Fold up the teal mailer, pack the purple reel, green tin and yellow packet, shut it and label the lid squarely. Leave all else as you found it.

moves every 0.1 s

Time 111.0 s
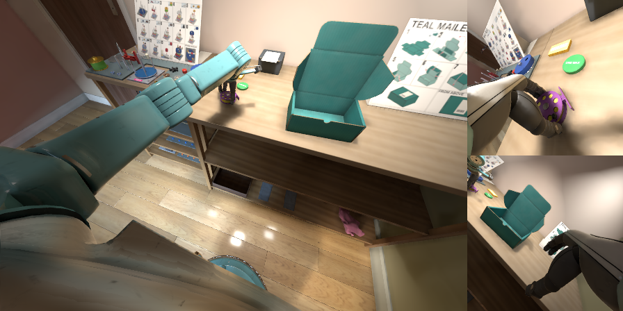C554 R613558287506594534516466593081t515499624i521594625m504595625e623533178 L492602407500600499548499412068t516491625i521404627m504411626e461554325

L501478500t500488499i500504501m501510499
L500491500t500486499m501510499
hold
hold
L511491487501506501500e484505502
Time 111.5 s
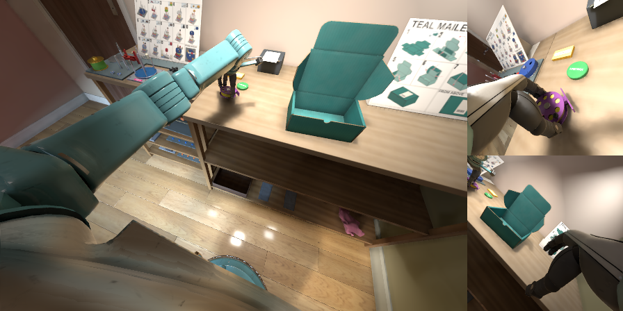C554 R613558287506594534516466593081t515499624i521594625m504595625e623533178 L492596407500600499547499412067t516491625i521406628m504412625e460552326

L521482473502513501500e474511503
L525480466503516501500e476511502
L525478467503516501500
L526479467502516502500
L526479467502516502500
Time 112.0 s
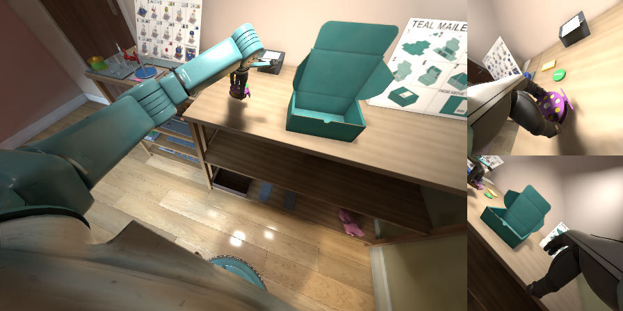C554 R613558287506594534516466593081t515499624i521594625m504595625e623532178 L503587393498600505526505403067t516491625i521406628m504412625e451556327

L525479467502516501500
L525479467502516501500
L525479467502516502500
L524480469502515502500
L515487481501510501500
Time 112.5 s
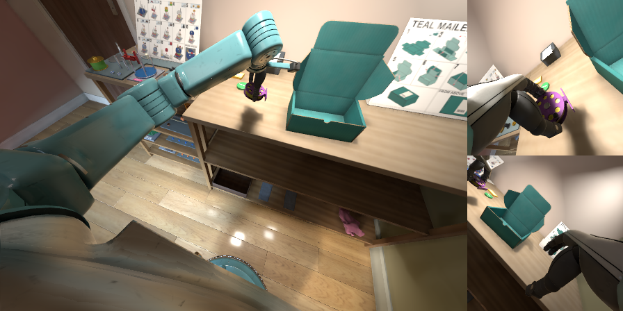C554 R613558287506594534516466593081t515499624i521594625m504595625e623532178 L517575375497599510494510401067t516491625i521406628m504412625e451556327

hold
L500499500
hold
hold
L500500500t499486499i500501500
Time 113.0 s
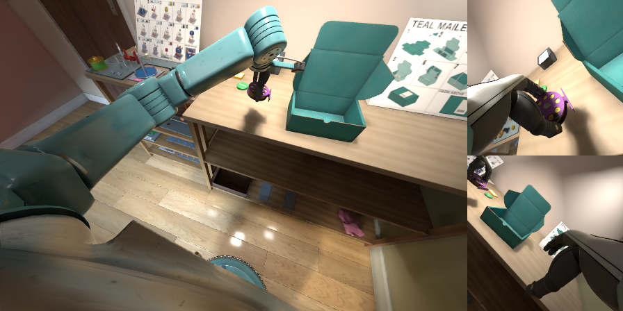C554 R613558287506594534516466593081t515499624i521594625m504595625e623533178 L519574373497599511490510401067t516491625i521406628m504412625e452555327

B503502498
B511507492
B523515484
B534522477
B543527471
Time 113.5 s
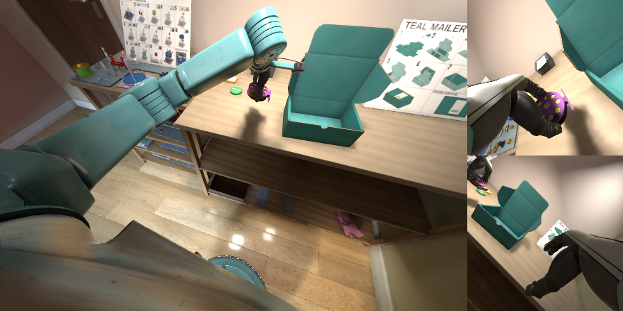C554 R613558287506594534516466593081t515499624i521594625m504595625e624532177 L519574373497599511490510401067t515491625i521406628m504412625e451555324

B548530467
B550532465
B549531466
B545528469
B537523474
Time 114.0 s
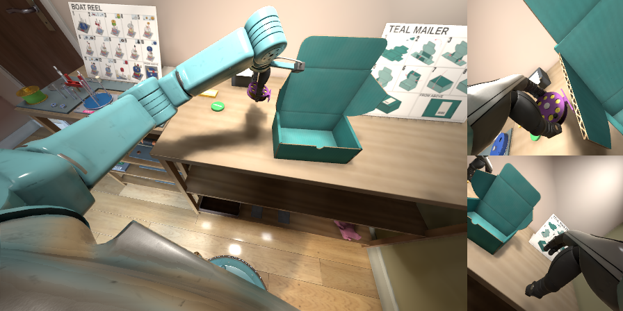C554 R613558287506594534516466593081t515499624i521594625m504595625e624532177 L519574373497599510491510401067t515491625i521406628m504412625e451555324

B527517481
B515510489
hold
hold
hold
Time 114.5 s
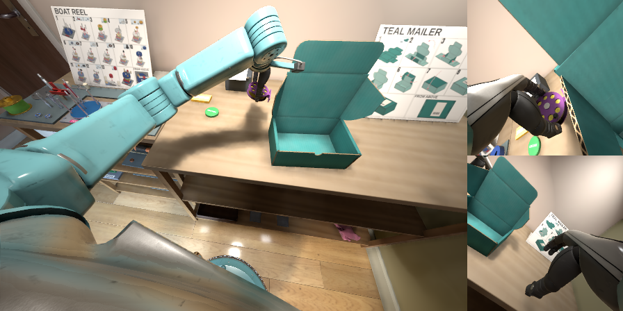C554 R613558287506594534516466593081t515499624i521594625m504595625e623533179 L519574373497599511490510401067t515491625i521406628m504412625e452555327

hold
hold
hold
L493482487500504500500
L486465476500508499500
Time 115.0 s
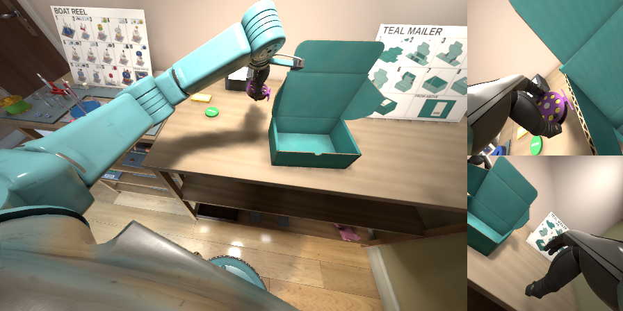C554 R613558287506594534516466593081t515499624i521594625m504595625e623532178 L517570370498599511487510401067t515491625i521406628m504412625e450555327

L483456470499510499500
L486458468498510499500e482474506
L492459466497511500500e483462506
L499461463496512500500e487456504
L510466461495513500500e497455501
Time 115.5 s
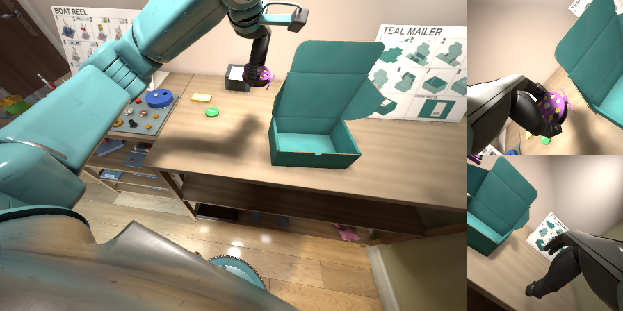C554 R613558287506594534516466593081t515499624i521594625m504595625e623532178 L513550354501600508470508405067t515491625i521406628m504412625e442540330

L521474461495513500500e506459499
L532484463495513501500e515462497
L538493465496512501500e520468496
L541504470499511500500e525483496
L541516477502510500500e528499497
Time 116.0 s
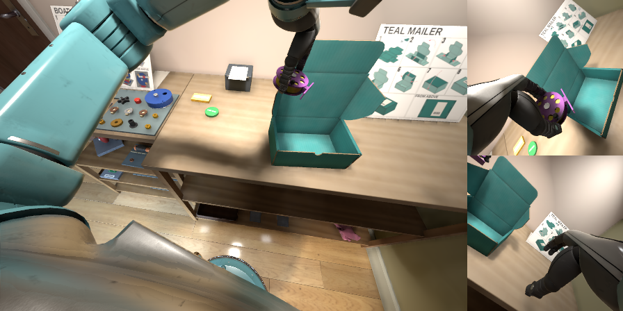C554 R613558287506594534516466593081t515499624i521594625m504595625e623533178 L532545334501600502448502415067t515491625i521406628m504412625e450523328

L536529487504509500500
L529539496506507500500
L521546505508506500500t501486499i499500500
L515549510509505500500
L510550515509504499500
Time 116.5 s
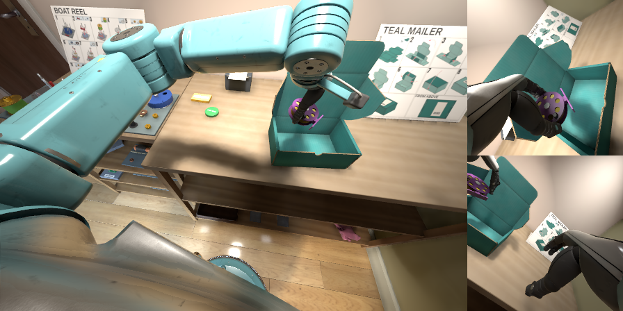C554 R613558287506594534516466593081t515499624i521594625m504595625e623532178 L544567335500599515438512422067t516491625i521406627m504412625e459533328

L507546516508503499500
L503529510505501500500
L501510504502500500500
hold
hold
hold
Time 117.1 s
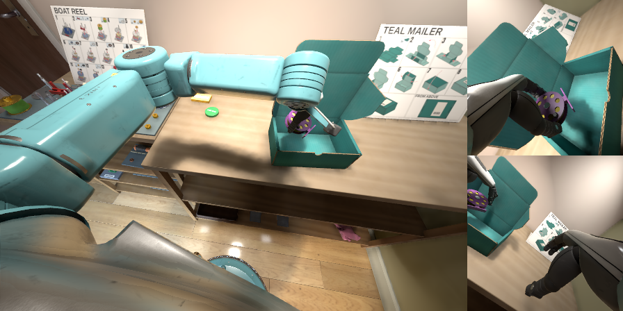C554 R613558287506594534516466593081t515499624i521594625m504595625e623532178 L546577339501598521437517424067t516491625i520405627m504412625e458541328

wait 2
L500498499
hold
Lt499487499
L500500500
hold
L501508500498500500500
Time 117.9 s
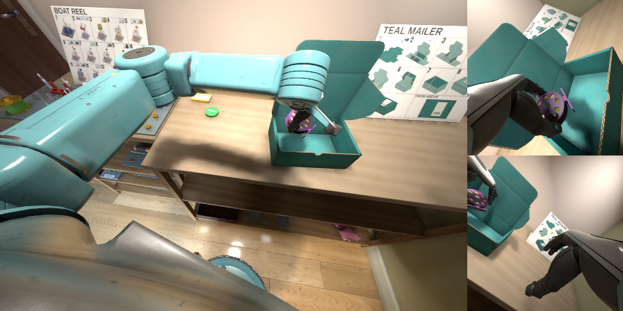C554 R613558287506594534516466593081t515499624i521594625m504595625e623532178 L546577339501598521437517424067t516491624i520405627m504412625e458540328

L501522501495500500500
L502534502491500500500
L501540502489500501500
L500538501489500501500
L500532501491500500500
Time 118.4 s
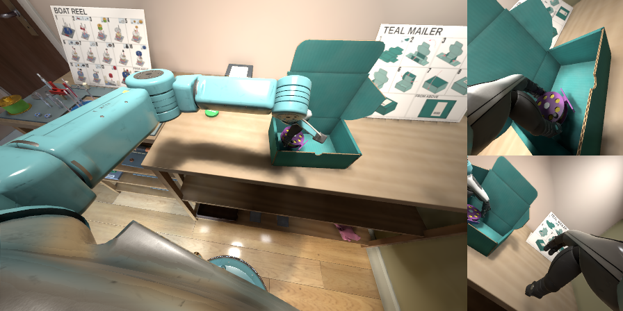C554 R613558287506594534516466593081t515499624i521594625m504595625e623532178 L546596339500600504437503423067t515491624i520405627m504412625e458550327

L500525501494500500500
L500518500
L500511500e499502499
hold
hold
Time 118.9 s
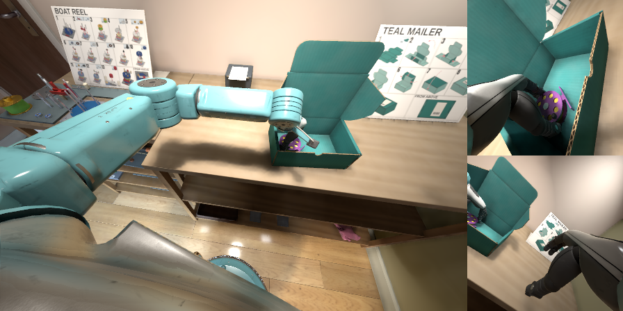C554 R613558287506594534516466593081t515499624i521594625m504595625e623532178 L546603339500600500437500423067t515491624i520405627m504412625e457554327

hold
hold
Lt499493500i500501500m500505500
L500501500t499500500i500501500m500501500
Lt500501500i500499500m500499500
Lt500501500i500498500m500498500
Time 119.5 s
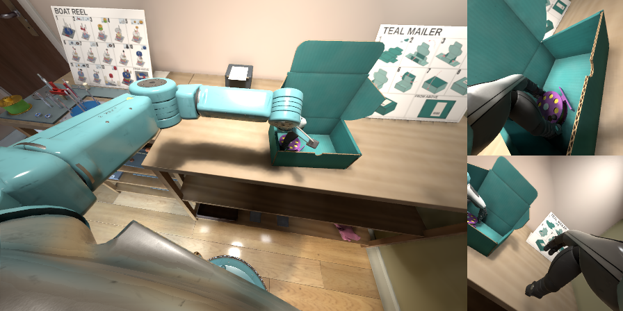C554 R613558287506594534516466593081t515499624i521594625m504595625e623532178 L546603339500600501437501423070t515493624i520406627m504411626e457554326

Lt500501500m500497500
Lt500502500m500497500
Lt500508500i500496499m500494500
Lt500509500i501493498
Li501493498
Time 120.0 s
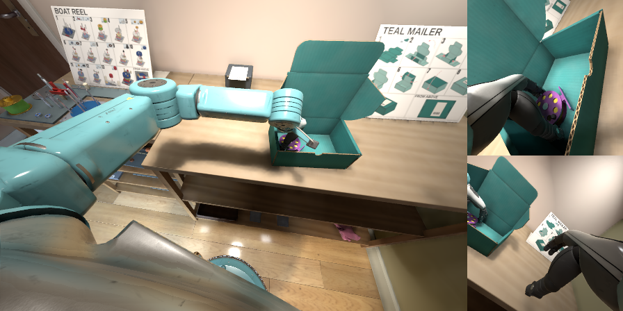C554 R613558287506594534516466593081t515499624i521594625m504595625e623533178 L546603339500600500437500423084t515501625i521399626m504405626e457554326

Lm500498500
hold
Li500501500m500498499
L500494500i500502501
L500484500501500500500i500503500
L500471499505500500500i500504500
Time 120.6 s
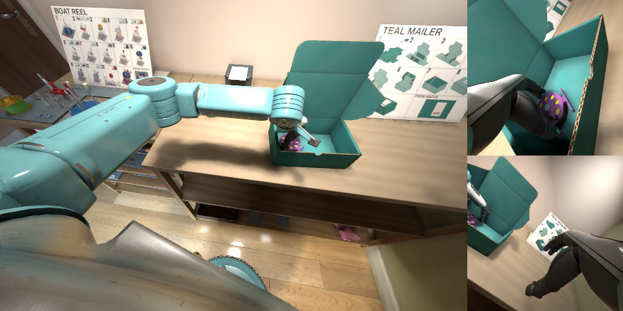C554 R613558287506594534516466593081t515499624i521594625m504595625e623532178 L546600339500600501437501423087t515503624i521399625m504403625e457553327

L500459498510500499500i500504500
L498452497512500499500i500503500
L495450495511501499500m500501500e499472504
L490451492507501499500e494471504
L484452489501502499500e488474503
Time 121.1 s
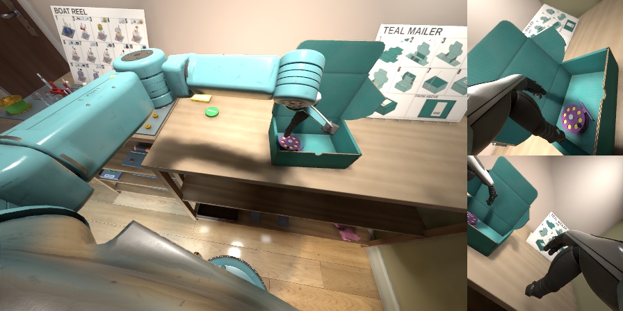C554 R613558287506594534516466593081t515499624i521594625m504595625e623532178 L544575337502598518436515425085t515503624i521403625m504403625e456540329

L479453489496503499500e484477502
L476454492495504500500e480478502
L474457497495503500500e478479501
L470460504495502500500
L466469512495501499500
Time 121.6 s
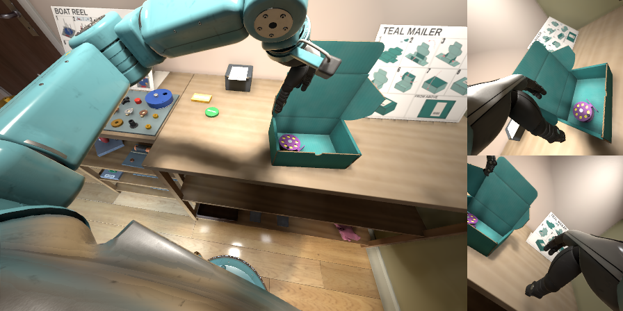C554 R613558287506594534516466593081t515499624i521594625m504595625e623532178 L531552335504599511432511427085t515503624i521403625m504403625e445530330

L463483521496500499500
L463500528497499500500
L465516530498498501500
L468527529499497501500
L471533528500497501500
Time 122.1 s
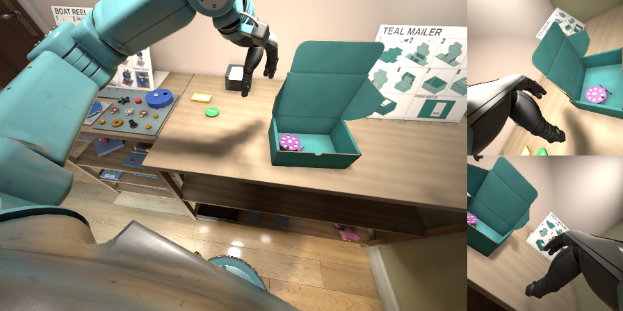C554 R613558287506594534516466593081t515499624i521594625m504595625e623533178 L512554348504600506434507425085t515503624i521403625m504403625e426534328

L473536528500496501500
L474537527500496501500e472515491
L473536528500496501500
L472535529500496501500
L472534530499496501500
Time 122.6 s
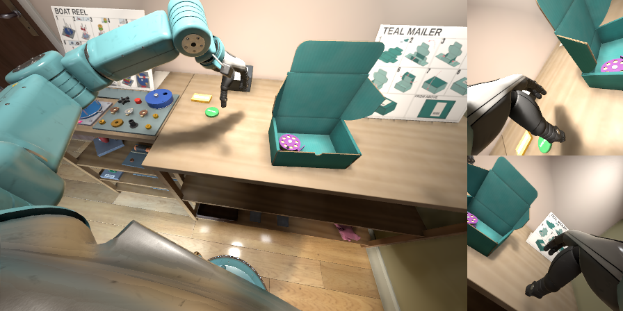C554 R613558287506594534516466593081t515499624i521594625m504595625e623532178 L498573363502600506439506421085t515503624i521403625m504403625e413543323

L472533530499497501500
L471532530499497501500
L471532530498497500500
L472533530497497500500
L472534530497498501500
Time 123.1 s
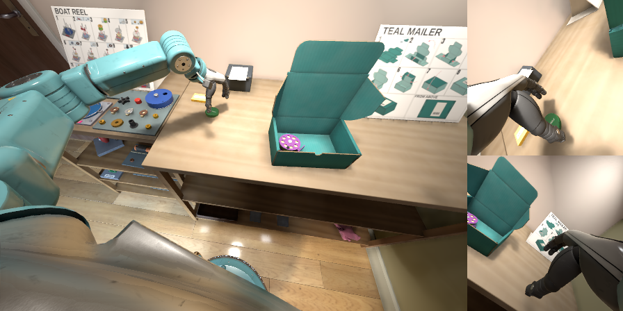C554 R613558287506594534516466593081t515499624i521594625m504595625e623532178 L482590378501600502443502418085t515503624i521403625m504403625e406549320

L478527523
L490514511500499500500
L498503502500499500500
hold
hold
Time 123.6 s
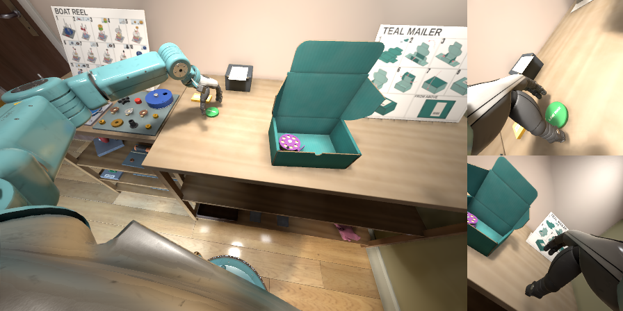C554 R613558287506594534516466593081t515499624i521594625m504595625e623533178 L476598384500600500445500417085t515503624i521403625m504403625e406551319

L500506500t500495500i500505500m500506501
L500512500e500501500
L500516500i500505500m500505500
L500514501t500496500i500505500m500505500
L500509500t500496500i500505500m500505500
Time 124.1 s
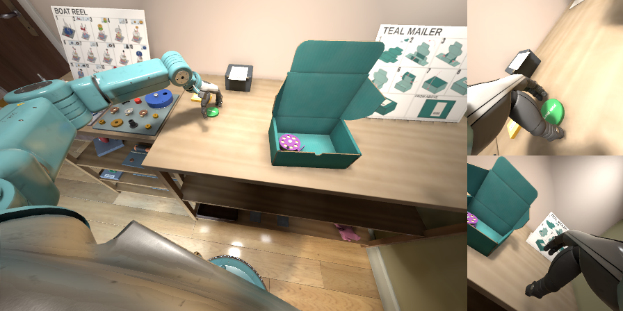C554 R613558287506594534516466593081t515499624i521594625m504595625e623532178 L476603384500600500445500417073t515498625i521410625m504410625e406552319

Lt500496500i500505500m500505500
Lt500496500i500505500m500505500
L500500500t500496500i500505500m500505500
Lt500496500i500505500m500505500
Lt500496500i500505500m500505500
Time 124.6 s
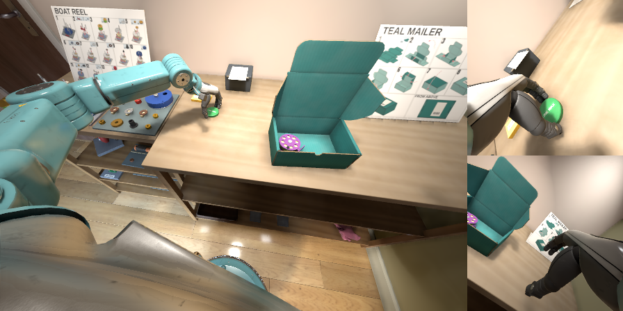C554 R613558287506594534516466593081t515499624i521594625m504595625e623532178 L476604384500600500445500417059t515492625i521418625m504418626e406552319

Lt500496500i500505500m500505500
Lt500496500i500505500m500505500
Lt500501500i501500500m500501500
Lt500495500i500502500m500501500
Lt501489499i500505499m500502499
L500498500t501485499i499508499m500504499
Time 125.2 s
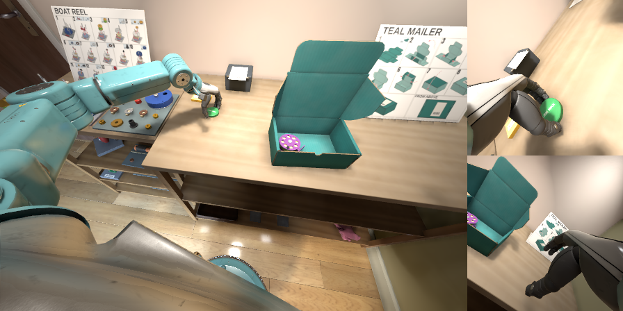C554 R613558287506594534516466593081t515499624i521594625m504595625e623532178 L476604384500600500445500417053t515489625i521421625m504421626e406552319

L500485500
L500474500t500486499i500510499m500506499
L500479500
hold
L500499500
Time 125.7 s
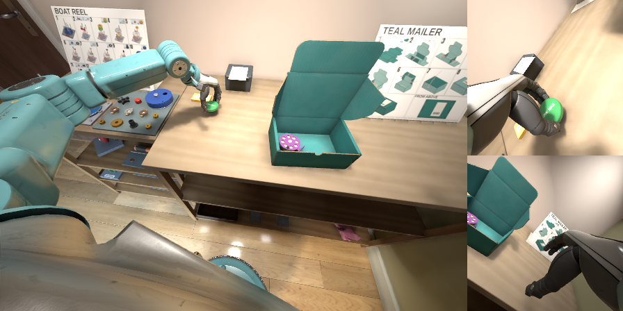C554 R613558287506594534516466593081t515499624i521594625m504595625e623532178 L476596384500600500445500417051t515489625i522422625m504422625e406550319

hold
L502497498500501500500
L511486488501503500500
L522473477502505500500
L528465472503506500500
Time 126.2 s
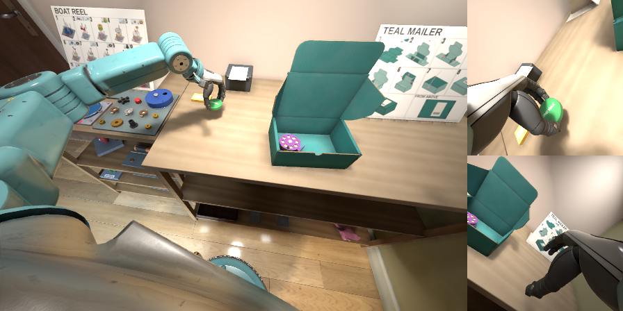C554 R613558287506594534516466593081t515499624i521594625m504595625e623532178 L481591379500600501442501419051t515489625i522422625m504422625e406548319

L529464471503507500500
L528465471502507500500e509486507
L527464471502507500500
L527463472502506500500
L527464472502506500500
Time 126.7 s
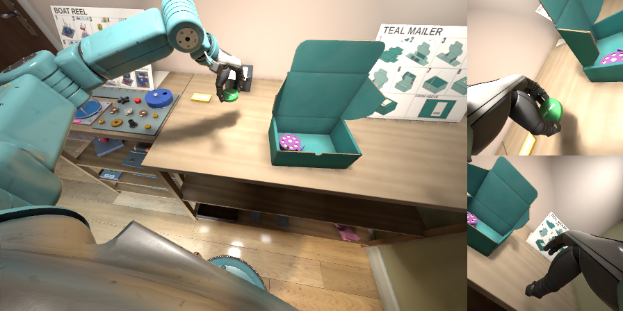C554 R613558287506594534516466593081t515499624i521594625m504595625e623532178 L497569363501600507432506427051t515489625i522422625m504422625e411542323

L527464471502507500500
L527465470503507501500
L529467469503507501500
L531469469502507500500
L533474470502507500500e531481506
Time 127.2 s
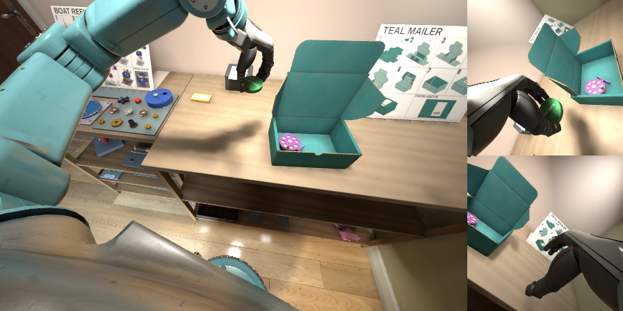C554 R613558287506594534516466593081t515499624i521594625m504595625e623532178 L513552347501599512423508437051t515489625i522422625m504422625e424534327

L537480470502508501500
L541490471503508501500
L544501474503508501500
L544513480502508501500
L543522484502508501500
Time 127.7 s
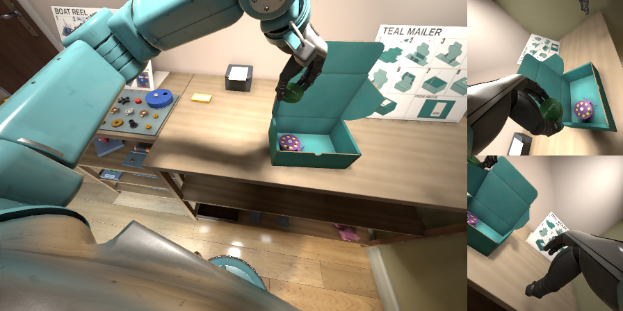C554 R613558287506594534516466593081t515499624i521594625m504595625e623533179 L535552334500599516414509449051t515489625i522422625m504422625e445529330

L542529488502508501500e534509498
L540533490502508500500
L538536491502507500500
L536538492502507501500
L535539492502508501500
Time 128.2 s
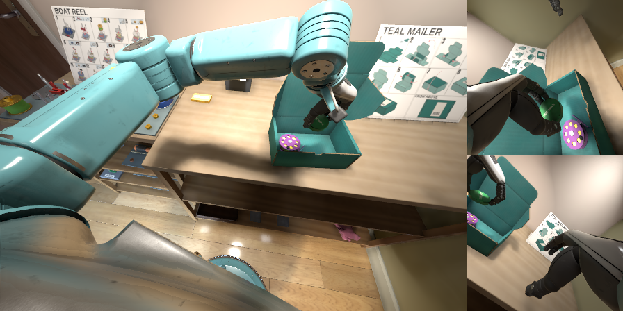C554 R613558287506594534516466593081t515499624i521594625m504595625e623533178 L556570329501598519408508462051t515489625i522422625m504422625e462537327

L532537492502507501500
L519524495501504500500
L507509499
hold
hold
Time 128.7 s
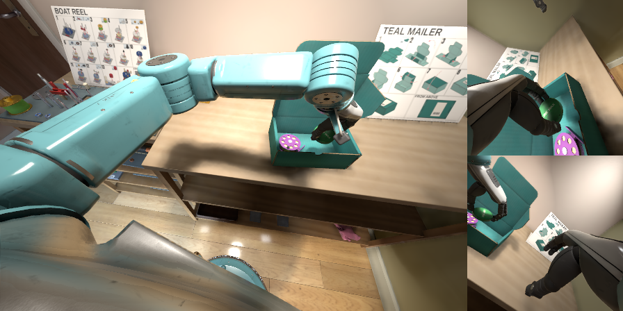C554 R613558287506594534516466593081t515499624i521594625m504595625e623532178 L563578328501598521406508467051t515489625i522422625m504422625e469542325

L501514500497500500500
L501528500493500500500
L501537501490500501500e498519498
L500538502489500501500e498518498
L500536501490500500500
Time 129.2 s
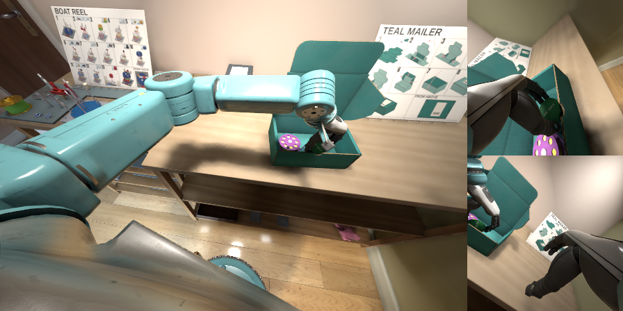C554 R613558287506594534516466593081t515499624i521594625m504595625e623533178 L563592327500600508406503466051t515489625i522422625m504422625e468550324

L500531501492500500500
L500522501495500500500
L500515500
L500508500
hold
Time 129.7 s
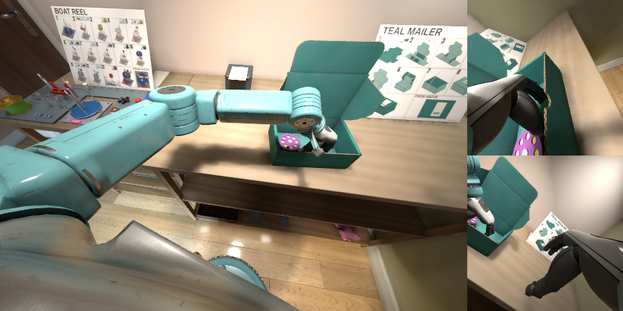C554 R613558287506594534516466593081t515499624i521594625m504595625e623532178 L563603327500600500406500466051t515489625i522422625m504422625e467556323

hold
Lt501489499i499507499m500504499
Lt500496500i500502500m500501500
Lt500501500i500499500m500499500
Lt500501500i500499500m500499500
Lt500502500i500498500m500498500
Lt500502500i500498500m500497500
Lt500505500i500493500m500493500
Lt500506500i500491500m500492500
Lt500503500i500493500
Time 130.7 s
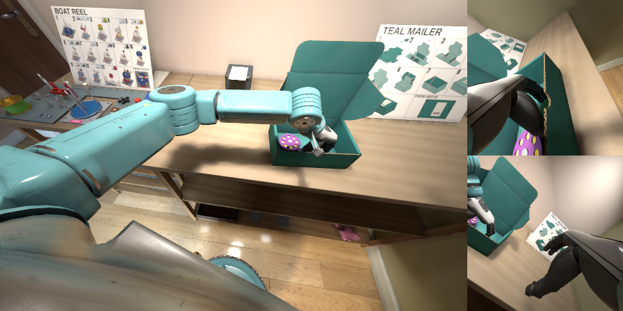C554 R613558287506594534516466593081t515499624i521594625m504595625e623532178 L563603327500600500406500466065t515495625i522414626m504414626e467556323

hold
hold
hold
L500498500
L500489500501500500500
L500476500504500500500
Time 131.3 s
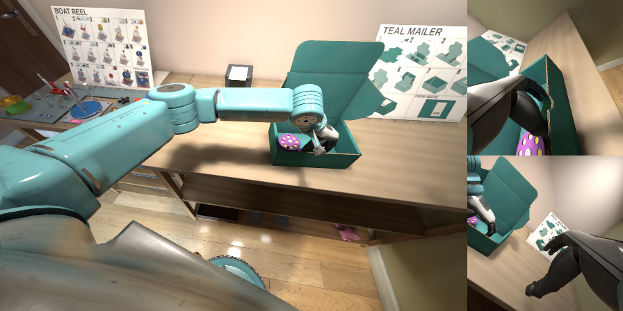C554 R613558287506594534516466593081t515499624i521594625m504595625e623532178 L563600327500600501406501466069t515496625i522411626m504412626e467555323

L500463499509500500500
L499453498513500499500e502471505
L492450499512498499500e496469506
L483453502509496499500e489473507
L474457506505493498500e479478508
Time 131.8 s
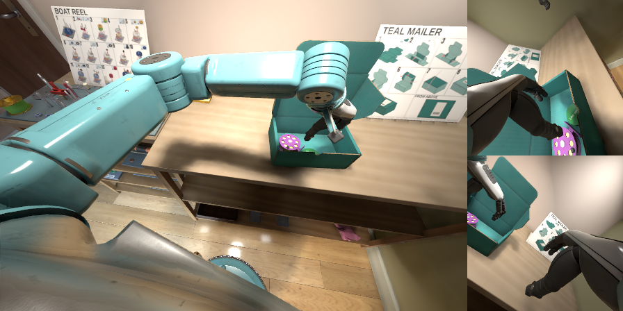C554 R613558287506594534516466593081t515499624i521594625m504595625e623532178 L558576328502598520408509463069t515495625i522411626m504411626e466542326

L466460509502492497500
L462461511500491497500
L461463511499490497500
L461464512498490498500
L460466514498490498500
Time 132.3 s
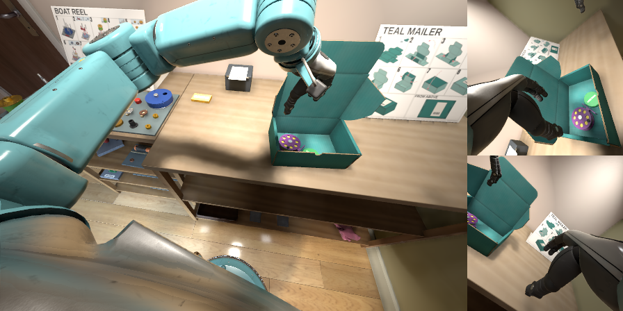C554 R613558287506594534516466593081t515499624i521594625m504595625e623532178 L538556334504598520416514447069t515496625i522411626m504411626e449533330

L458472519498489498500e465485500
L456479523498489498500
L456490527497489499500
L458501531497489499500
L461513534497489500500
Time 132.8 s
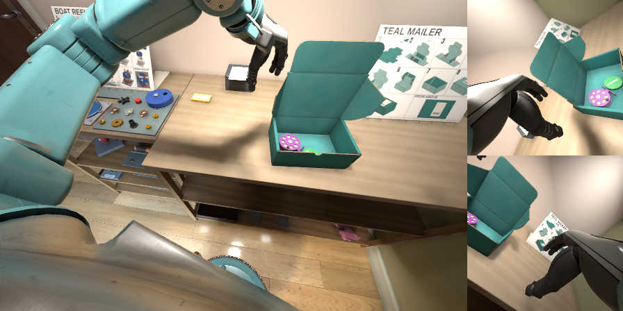C554 R613558287506594534516466593081t515499624i521594625m504595625e623532178 L515550348504599516429514431069t515495625i522411626m504411626e430531329

L464520535498489500500
L467526536498490500500
L469529536497490500500
L471531536497490500500e480511493
L472531536498490500500
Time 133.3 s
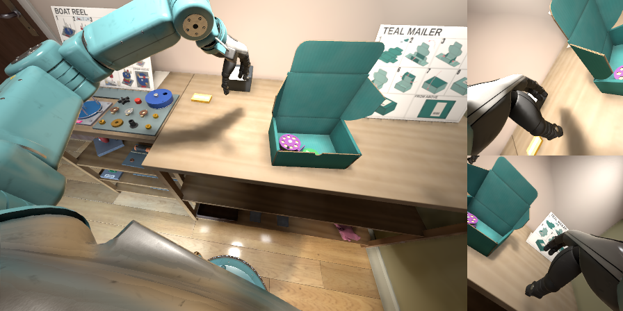C554 R613558287506594534516466593081t515499624i521594625m504595625e623533178 L498565366501599511443510418069t515495625i522411626m504411626e416539325

L471531536498491500500
L471530536497491500500
L470528537497490500500
L470527537497489500500
L469527537498489500500
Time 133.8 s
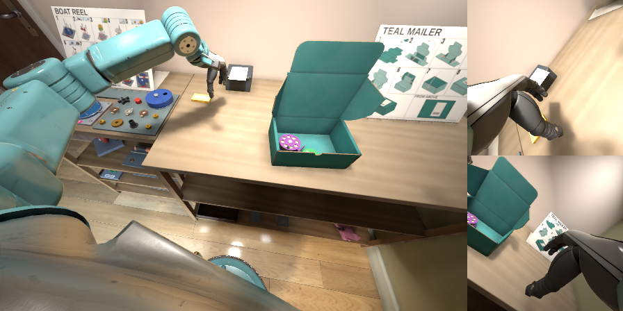C554 R613558287506594534516466593081t515499624i521594625m504595625e623533178 L484579384500600506457506410069t515495625i522411626m504411626e411544323

L469526537498489500500
L469526537498489500500e503505501
L470527537497490499500e507505503
L471529536498490499500e511507504
L473528533498491500500
